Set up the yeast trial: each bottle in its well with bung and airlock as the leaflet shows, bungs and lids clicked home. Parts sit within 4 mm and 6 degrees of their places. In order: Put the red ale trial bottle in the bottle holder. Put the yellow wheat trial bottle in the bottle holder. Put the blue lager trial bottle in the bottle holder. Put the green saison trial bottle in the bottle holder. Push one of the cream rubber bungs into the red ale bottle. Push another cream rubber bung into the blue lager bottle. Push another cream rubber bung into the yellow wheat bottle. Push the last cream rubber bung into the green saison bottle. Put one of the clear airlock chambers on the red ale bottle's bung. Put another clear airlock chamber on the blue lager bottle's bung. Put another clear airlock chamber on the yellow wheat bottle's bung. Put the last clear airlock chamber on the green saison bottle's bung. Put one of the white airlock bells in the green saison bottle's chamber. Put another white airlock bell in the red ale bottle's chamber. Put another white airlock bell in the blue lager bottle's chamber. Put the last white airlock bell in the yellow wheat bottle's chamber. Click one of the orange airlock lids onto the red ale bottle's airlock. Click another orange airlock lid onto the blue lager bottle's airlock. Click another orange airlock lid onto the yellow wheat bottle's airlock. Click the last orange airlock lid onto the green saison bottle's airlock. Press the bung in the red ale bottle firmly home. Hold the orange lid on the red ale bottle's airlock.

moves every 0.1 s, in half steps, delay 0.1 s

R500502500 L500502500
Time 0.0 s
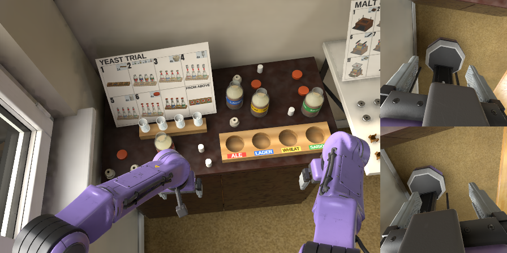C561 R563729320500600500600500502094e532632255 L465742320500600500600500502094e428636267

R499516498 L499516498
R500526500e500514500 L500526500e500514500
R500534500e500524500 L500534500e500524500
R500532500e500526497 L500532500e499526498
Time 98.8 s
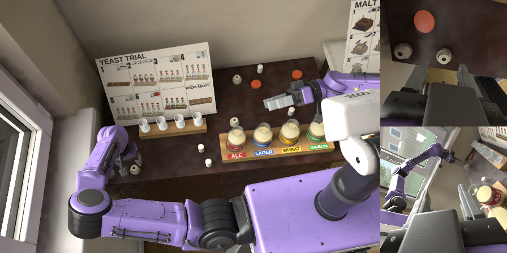C561 R531731387402507480493580560056e658704366 L411784362500600500600500507058e421683293

R476510497
R489512496
hold
R500510500
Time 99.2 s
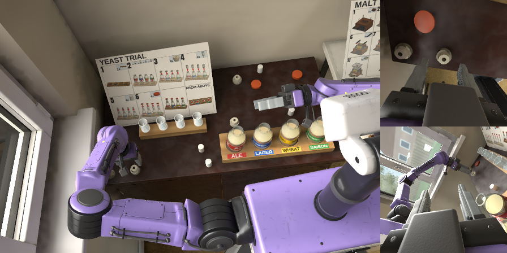C561 R525731386401500483491582557056e655708368 L411784362500600500600500507058e421683293

hold
hold
L500518500
L500528497
L502546496500498500500
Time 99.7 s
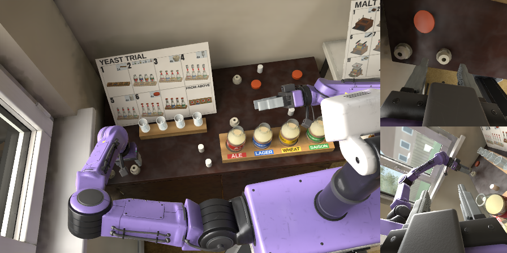C561 R525731386401500483491582557056e655708368 L411785362500600500600500507058e421683293

L502560496
L502568496e492538512
L502566499
L500554500
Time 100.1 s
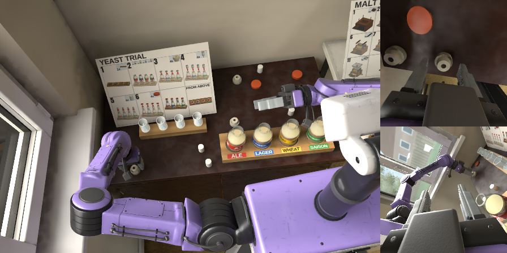C561 R525731386401500483491582557056e655708368 L412794361500600500600500508058e420688295

L500538500
L501524502
L501514502
hold
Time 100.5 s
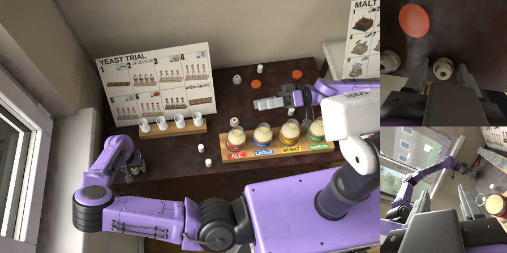C561 R525731386401500483491582557056e655708368 L412799361500600500600500508058e419691298

hold
hold
L500510500499500498460
L500510500499500498460
L500510500500500500460
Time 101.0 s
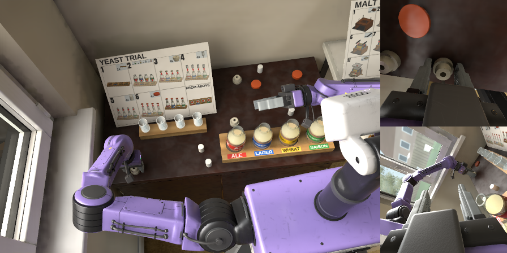C561 R525731386401500483491582557056e655708368 L412799361500600499600500508037e420691298

L500510500500500500490
L500508500500500500490
L500496500500500500490
L500484500
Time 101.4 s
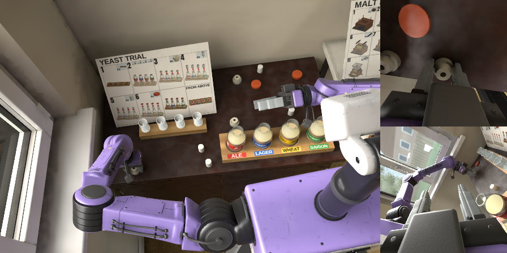C561 R525731386401500483491582557056e655708368 L411798361500600500600500508037e420691297

L500476500e499494477
L502476499e500492482
L502488499
hold
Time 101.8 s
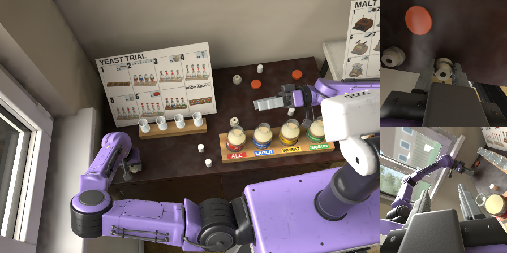C561 R525731386401500483491582557056e655709368 L412793361500600500600500508037e419690294

L500508500
hold
hold
L513502503499498496500
L528494505497494490500
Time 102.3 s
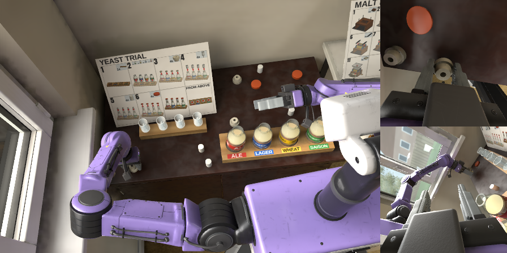C561 R525731386401500483491582557056e655709368 L412792361500600500600500508037e420689294

L559476511492488478500
L584462516489484468500e504486515
L606450518485478458500e505486519
L617442522482474450500e505488522
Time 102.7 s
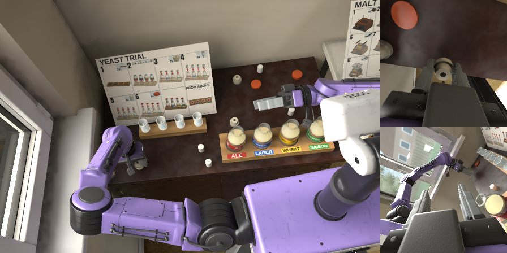C561 R525731386401500483491582557056e655709368 L423786364515599495598486516037e420686297

L623438522479472444500e506490526
L624434524478470440500e505496527
L624434524478470440500e504500523
L623432525478468440500e503504519
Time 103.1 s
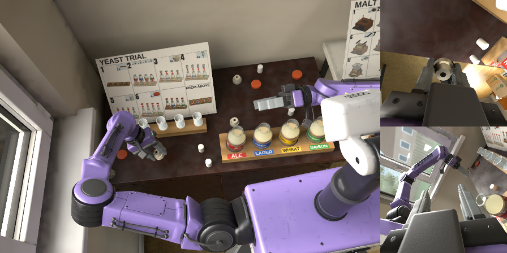C561 R525731386401500483491582557056e655708368 L445773368548587489583458537037e421684301

L621432526478468440500e501508517
L618430529477468438500e499514511
L617430530478468437500e498516510
L615430528478468437500e495520504
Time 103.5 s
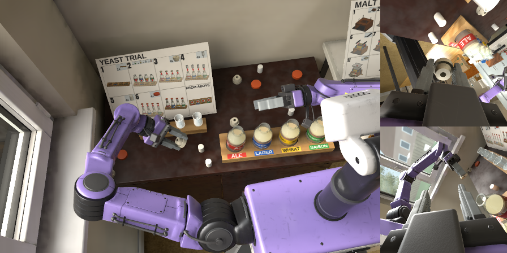C561 R525731386401500483491582557056e655709368 L465760372575565490558441556037e422685304

L617428530478468440500
L615426531480468441500
L614426533479468444500
L611430532482470447500
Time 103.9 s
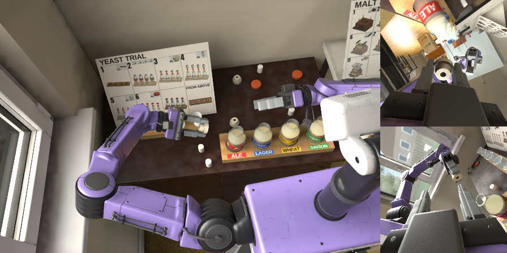C561 R525731386401500483491582557056e655708368 L487745378595532501522435572037e421688305

L605440529484474453500
L597456525488480463500
L575478518492486478500
L552496512
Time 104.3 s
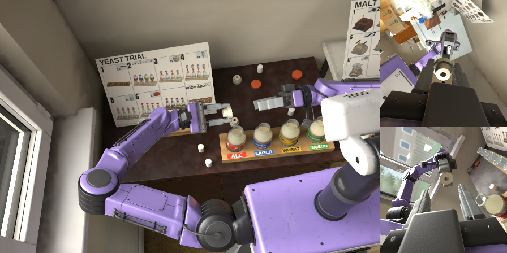C561 R525731386401500483491582557056e655708368 L508731384599502515489442580037e422690310

L528506505
hold
hold
hold
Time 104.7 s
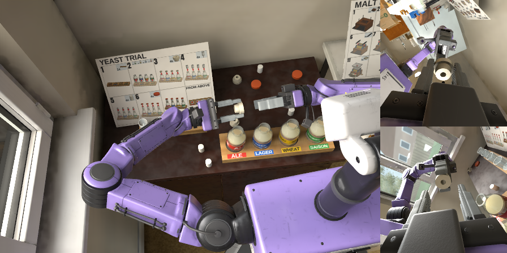C561 R525731386401500483491582557056e655708368 L513730385598500517486443581037e423690312

R492508499501500502500
R482508497
R465508496
R452506496500498500500
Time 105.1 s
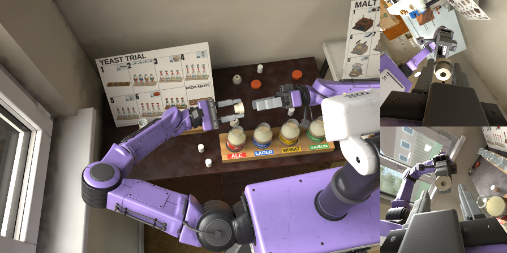C561 R522731386401500483490581557056e653709370 L513730385598500518486443581037e423690312

R449506496
R456508495
R468510493
R478510495
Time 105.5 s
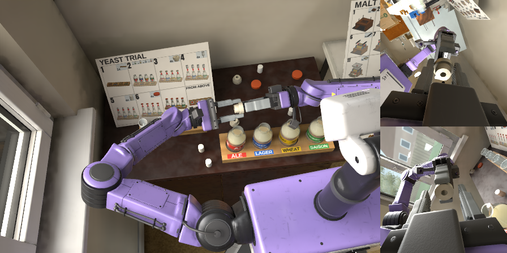C561 R514730385402500482490582557056e647710373 L513730385598500518486443581037e423690312

hold
hold
R500510500
R500510500500500500460
R500510500500500500460
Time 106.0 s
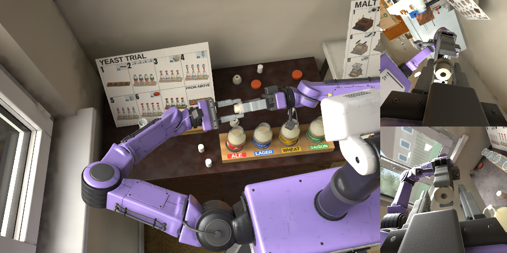C561 R512730385402500482490582557056e645711374 L513730385598500517486443581037e423690312

R500510500500500500460
R500510500500500500490
R500510500500500500490
R500508500500500500490
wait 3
R500510500
hold
hold
L500510500500500500521
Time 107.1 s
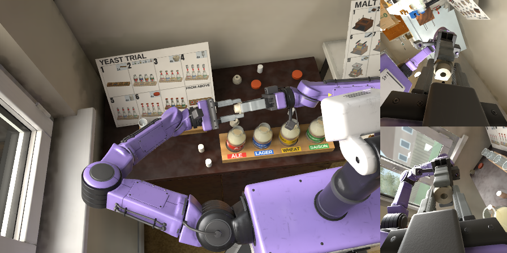C561 R512730385402500482490582557036e645711374 L513730385598500518486443581037e423690312

hold
hold
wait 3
L489510496
R500508500 L472510495
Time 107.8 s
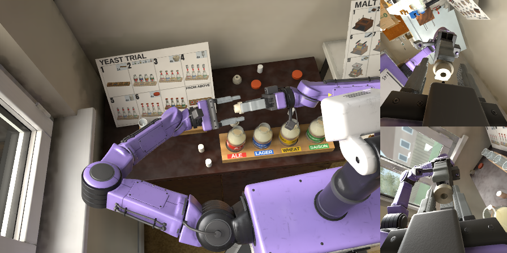C561 R512730385402500482490582557036e645711374 L513730385598500518486443581058e423690311

R502498499 L444512489498500501500
R503482497502500499500 L420512486498498507500
R506458498508496485500 L396514482494494521500
R510440497518490469500 L383518478491492536500e481530390
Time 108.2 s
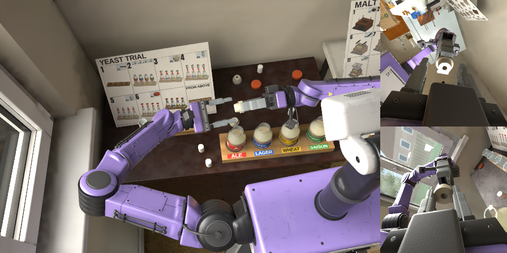C561 R512727385402501482490581557036e645706374 L502731383598503519486443581058e420692301

R513428497527486454500e483312483 L379520474486490546500e486578381
R516426497530484446500e467300460 L377522472484488550500
R516428500532484442500 L373526473484484555500
R518432503532484442500 L370526476482482559500
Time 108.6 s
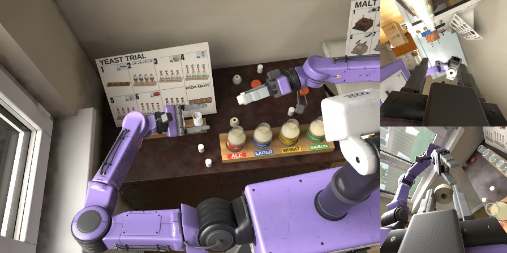C561 R514714384406526477503573568036e643681372 L483732379593527523495447584058e418704285

R521434503532482442500 L367526476481482561500
R522434505532482442500 L366524474480482564500
R521434503532484439500 L366524471480482564500
R514436501534484440500 L365524470480482564500
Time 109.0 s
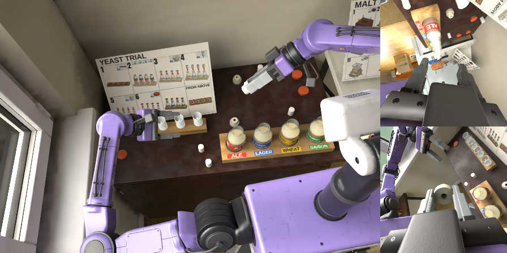C561 R518700385425562477519554582036e632653358 L459735374574562527504456590058e420715276

R491448489532482442500 L365530470480482564500
R465470477532482442500 L365536470480482564500
R450512472532482442500 L366546471480482564500
R450554474530484443500 L369556472480484564500
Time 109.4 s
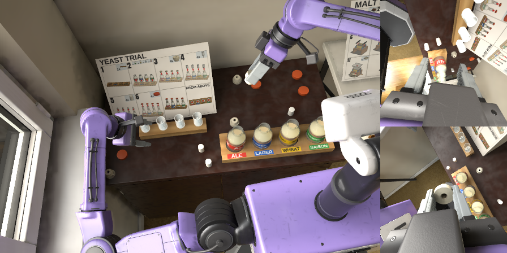C561 R516688383460591488525524594036e607640345 L431740368536590524507472596058e420714274

R469594485528484450500 L377570472480484564500
R492616496523488459500 L387582475482484562500e503512495
R505630503515492474500 L401596479483484561500
R505634503 L415604480482484559500
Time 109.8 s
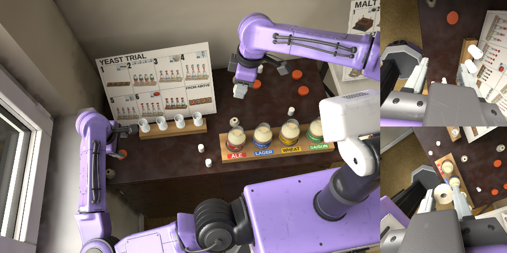C561 R511700380488599501520502598036e592641341 L411750363502599515506484599058e420715273

R501636502 L431616483482486557500
R501636502 L444620487485486554500
R500634500 L460616492489490543500
R500632500 L472606495491492533500
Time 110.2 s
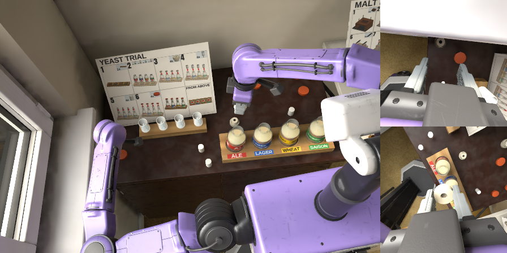C561 R511724381493600503519498598036e587644344 L397769360466594503500497600058e420714274

R500626500e478536536 L485582497495496519500
R500614500e484540543 L493560498
R500588500e490532535 L499536498
R502560499e495522525 L502520499501500502500
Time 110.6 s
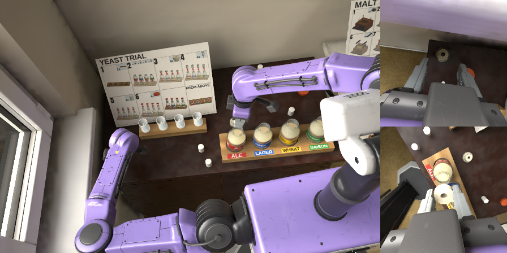C561 R511746381493600503519498598036e582651350 L393783359452588497496501600058e419708281

R502534499
hold
hold
hold
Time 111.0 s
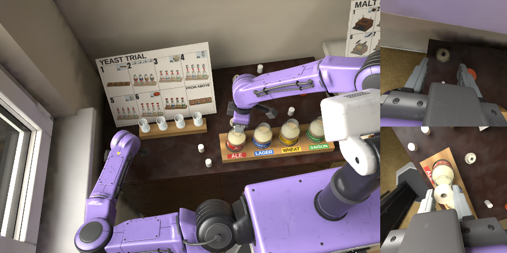C561 R511752381493600503519498598036e581654353 L393784359452588498496500600058e418708281

R497522500
R496534498499500498500e494518515
R494542500e495526522
R496542501e497524521
R497540503
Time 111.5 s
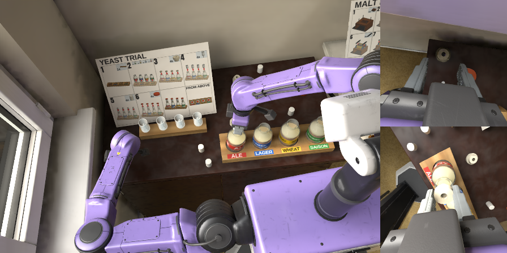C561 R511756380493600503519499598036e581656355 L393784359452588498496500600058e418708281

R498538501
R499536498
R499534498e497516513
Re500514513
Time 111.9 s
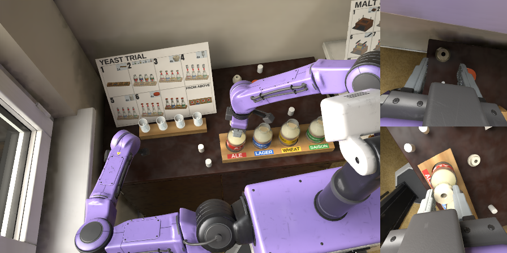C561 R510761381493600503518499598036e579660357 L393784359452588498496500600058e418708281

R500526500
hold
L497512503
hold
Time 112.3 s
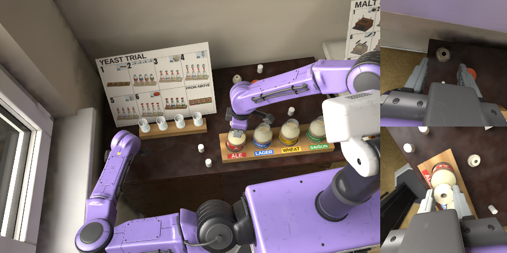C561 R510761381493600503519498598036e580660358 L393784358452588498496500600058e418708281

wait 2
R500520500
R500514500
R500508500
R502502499
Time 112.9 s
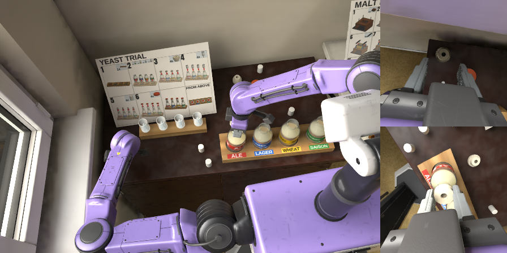C561 R510761381493600503518498598036e580660358 L393784359452588498496500600058e418708281

hold
hold
hold
R499506498
R499510498500500500520
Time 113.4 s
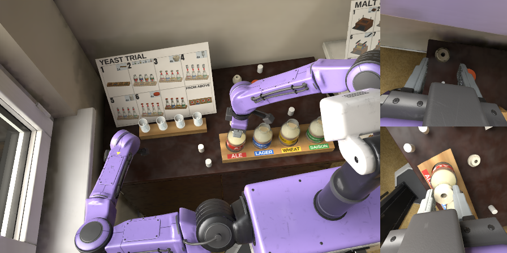C561 R510761381493600503518498598036e580660358 L393784359452588498496500600058e418708281

hold
hold
hold
hold
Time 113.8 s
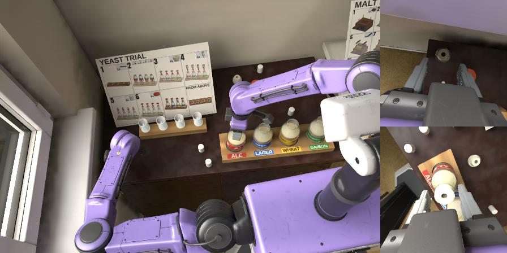C561 R510761381493600503519498598056e580660358 L393784359452588498496500600058e418708281

hold
hold
hold
R503498500 L497516500
R503486500498502501500 L490526498
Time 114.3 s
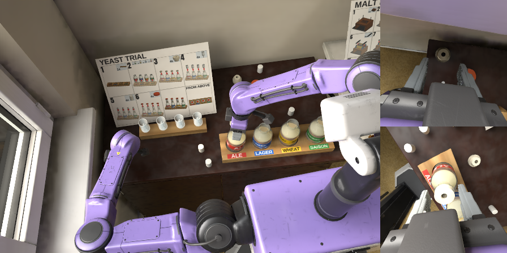C561 R510761381493600503518498598056e580660358 L393784359452588498496500600058e418708281

R503470500489508512500 L482540497
R502464499478514524500 L473552496
R507462505469522534500 L472558498
R513470510461526541500 L473556499
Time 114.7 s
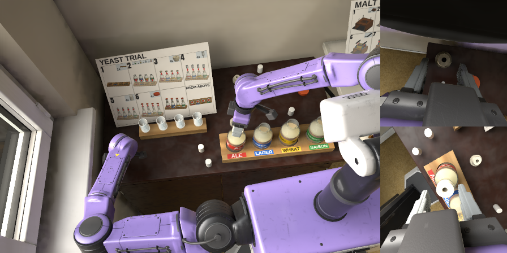C561 R510754380484599495524509597056e586658360 L389791358452588498496500600058e418707284

R520480517459528545500 L482546500
R520490520459528545500 L487534500500502500500
R521496522458530543500 L494522500
R519500523458530543500 L499516498500500500460
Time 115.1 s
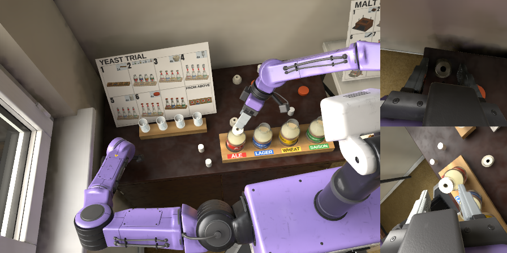C561 R513749383455586477534540585056e606663370 L386797358452588498496501600058e418704289

R520502527458528543500 L500510500500500500460
R520502527459528545500 L500508500500500500460
R523502528459528545500 L500510500500500500490
R523500528459530545500 L500510500501500502490
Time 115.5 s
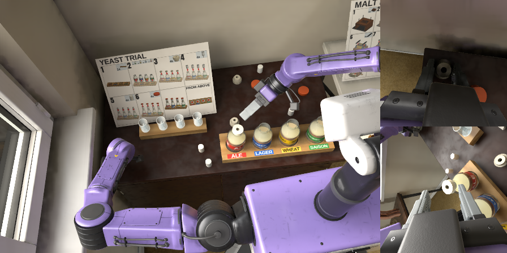C561 R518747389426559467531573561056e630684377 L385797358452588498496501600036e418703290

R523498530459528545500 L500510500501500502490
R524498532459528545500
R527500535459528545500
R529500538459528545500 L500508500
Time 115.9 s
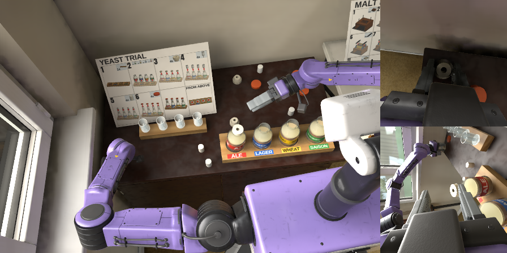C561 R521745394410531470519591538056e641698376 L385797358451587498496500600036e418703290

R524500538464526541500 L503504500
R511502535469522534500 L507496499
R491504521480514522500 L513486500
R477506506 L517480499
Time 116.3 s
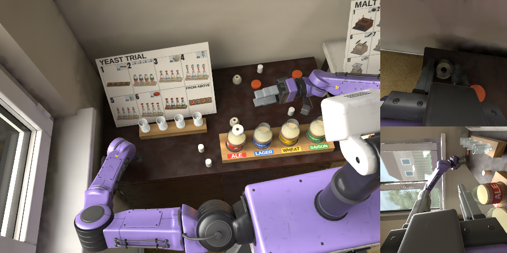C561 R525744401402503482500599515056e648714372 L386796358451587498496500600036e418704289

R477506498 L516482500
L513490500
L506498500
hold
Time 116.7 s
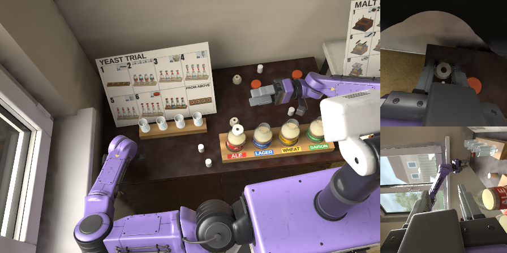C561 R522743401401500483498599513056e646718372 L389791358451587498496500600036e418706284

hold
L500510500
hold
L503508500
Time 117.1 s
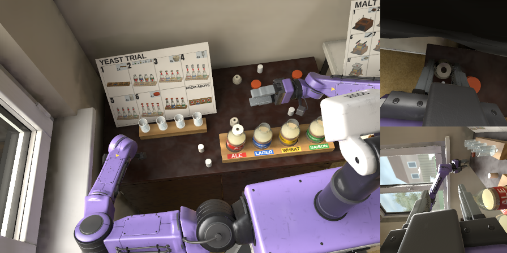C561 R522743401401500483498599513056e646718372 L389791358451587498496500600036e418706284

L511504501
L524498501
L548486501499500498500
L572476505500500494500
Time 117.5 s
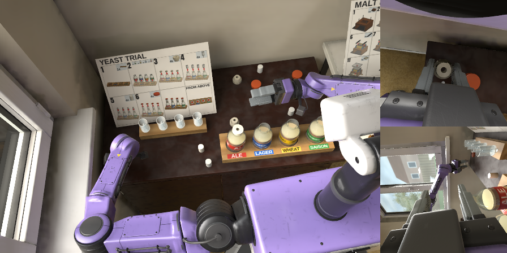C561 R522743401401500483498599513056e646718372 L392789358451587498496500600036e418707284

L595468514501500483500
L609466521506500469500
L618466532505500459500
L619468539507500452500
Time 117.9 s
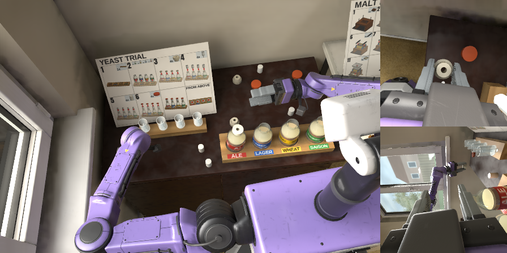C561 R522743401401500483498599513056e646718372 L409782361462593500496498600036e418708281

L620468546507500450500
L621468547509500448500
L621466547509500445500
L621466547509500445500
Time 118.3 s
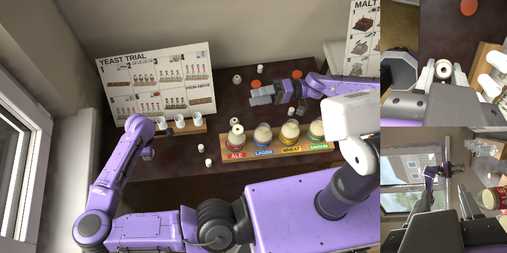C561 R522743401401500483498599513056e646718372 L434773370497600506495494600036e418702287

L621464547509500443500
L621464547509500443500
L619462549511500441500
L619460549511500441500
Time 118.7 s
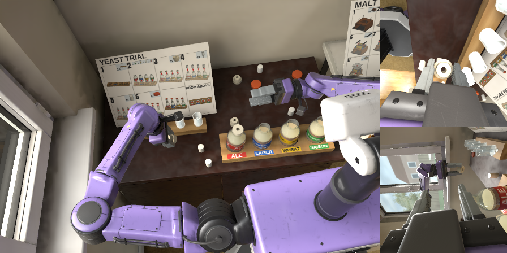C561 R522743401401500483498599513056e646718372 L454766378527596510493491599036e418697292

L618458547509500443500
L618456547511500444500
L618458547510498447500
L616458548510498447500
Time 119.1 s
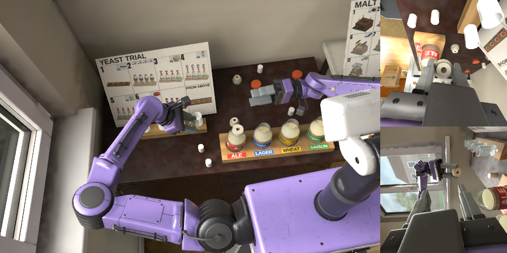C561 R522743401401500483498599513056e646718372 L478756387561577516489488599036e420692301

L614458548510498450500
L612458547510500453500e511510551
L606466542508500460500
L595478532506498469500
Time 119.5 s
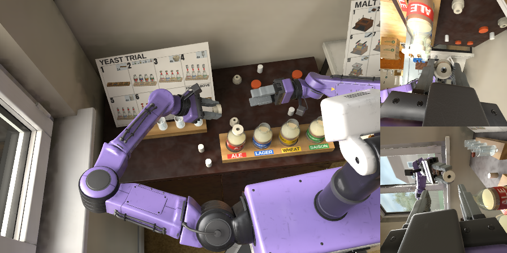C561 R522743401401500483498599513056e646718372 L497747395579558519486487598036e422692309

L573492522505498481500
L549502511
L525506505
hold
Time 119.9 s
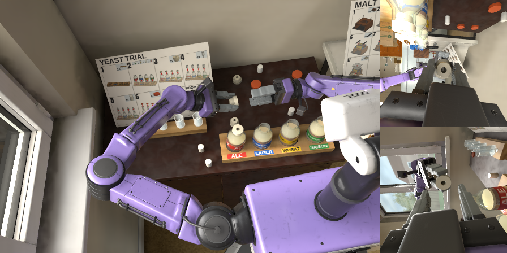C561 R522743401401500483498599513056e646718372 L509744398585548521484487598036e424693317

hold
hold
R493510498
R483510496
R465508493500502500500
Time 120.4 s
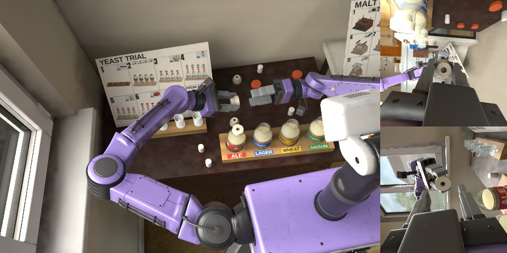C561 R522743401401500483498599513056e646718372 L510744399585548521484487598036e425693317

R454508492
R451508491
R458508494 L500510500
R469508494
